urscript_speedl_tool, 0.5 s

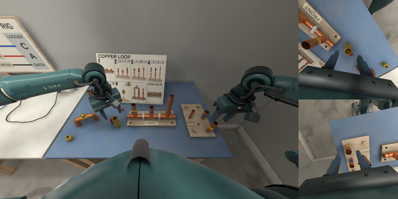R 311 376 243, -1 100 -1, -100 -1 -5, 48. L -173 382 278, 0 100 0, -83 0 -56, 56. Base. Head -4 46. Camera 500, 0 72 69, 100 0 0

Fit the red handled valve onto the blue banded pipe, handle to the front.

speedl(in_tool([0.000, 0.000, 0.000, 0.00, 0.00, 0.00]), a=5) # right
rq_move(143) # right
speedl(in_tool([0.004, -0.001, 0.049, 0.00, 0.00, 0.00]), a=5) # left
rq_move(143) # left
set_base([0.000, 0.000, 0.000])
set_head([0.00, 0.00])
